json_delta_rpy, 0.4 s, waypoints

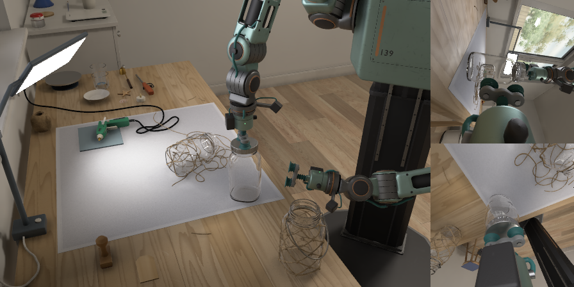R 439 -357 165, 1 2 -100, -83 -56 -2, 0. L 414 -234 91, 28 -95 13, -14 9 99, 40. Camera 1340 39 777, -75 -40 -52, -46 89 -2

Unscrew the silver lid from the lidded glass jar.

{"right": {"position": {"x": -6.4, "y": 43.2, "z": 67.5}, "rotation": {"roll": 12.5, "pitch": 3.1, "yaw": 0.3}}, "left": {"position": {"x": -10.1, "y": 64.1, "z": 6.1}, "rotation": {"roll": -16.9, "pitch": -18.8, "yaw": 10.9}}}
